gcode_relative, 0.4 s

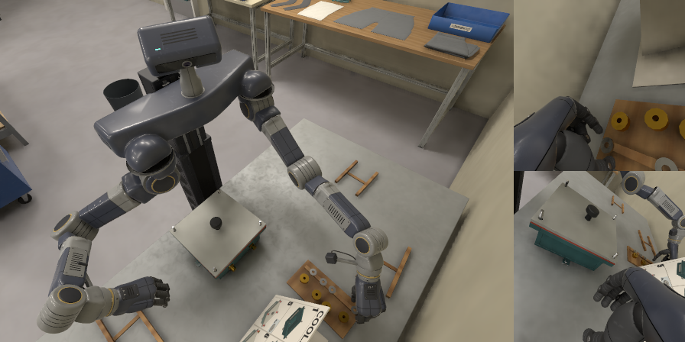R 267 -436 142, 0 -1 -100, 26 97 -1, 40, tips 15 19 124, 21 74 126, 4 74 125, -13 75 122, -28 76 109. L 700 -46 35, 0 0 -100, -67 74 0, 21, tips 15 -21 124, 15 -72 125, 6 -43 74, -10 -40 66, -21 -39 60. Base. Camera 654 -360 916, -47 45 -76, 73 68 -5

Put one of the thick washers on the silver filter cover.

T1 G91 G1 X0.0 Y0.0 Z0.0 A0.0 B0.0 C0.0 S39.8
T2 G91 G1 X-0.2 Y0.4 Z-2.3 A0.0 B0.0 C0.0 S8.3
T2 M100 (thumb) -0.2 -7.6 -1.0
T2 M100 (index) 0.6 5.6 -1.0
T2 M100 (middle) 0.0 0.0 -1.1
T2 M100 (ring) 0.0 0.0 -1.0
